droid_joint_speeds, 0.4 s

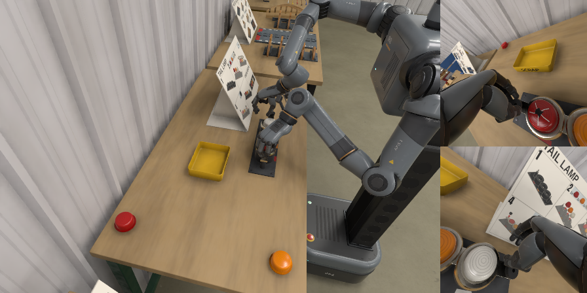R joints 87 45 -99 106 -132 69 -74, 509 -44 78, 0 0 -100, 98 -20 0, 34, tips 19 24 123, 26 74 125, 6 74 125, -13 40 67. L joints 4 24 -33 121 -15 -107 80, 471 218 87, -1 0 -100, -66 -75 0, 15, tips 17 -31 123, 25 -62 125, 6 -62 125, -13 -40 67. Torso joints 703. Base. Camera 487 961 767, 15 -72 -68, -97 -23 3

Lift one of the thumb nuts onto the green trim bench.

[0.00, 0.04, -0.01, 0.23, -0.06, 0.15, 0.20, 0.80, -0.010, 0.023, 0.000, 0.000, -0.020, 0.001, 0.000, -0.024, 0.000, 0.000, 0.000, 0.000, 0.00, 0.00, 0.00, 0.00, 0.00, 0.00, 0.00, 0.86, 0.000, 0.000, 0.000, 0.000, 0.000, 0.000, 0.000, 0.000, 0.000, 0.000, 0.000, 0.000, 0.000, 0.000, 0.000, 0.002]
